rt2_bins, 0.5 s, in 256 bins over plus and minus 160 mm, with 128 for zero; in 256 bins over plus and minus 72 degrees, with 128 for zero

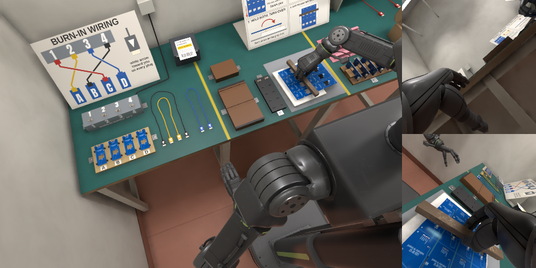R 489 -202 850, 0 3 -100, 1 100 3, 11, tips 9 27 104, 18 50 105, 6 51 106, -9 36 47, -18 35 42. L 248 219 745, 82 -1 -58, -58 0 -82, 79, tips 13 6 104, 18 -85 105, 4 -85 105, -10 -86 102, -23 -84 88. Base. Camera 5 346 1738, 41 -7 -91, -35 -93 -9

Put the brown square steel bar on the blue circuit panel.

0 128 138 123 128 133 118 255 128 128 128 128 127 127 128 129 129 128 128 128 128 128 128 128 128 128 128 128 128 7 128 128 128 128 128 128 128 128 128 128 128 128 128 128 128 128 128 128
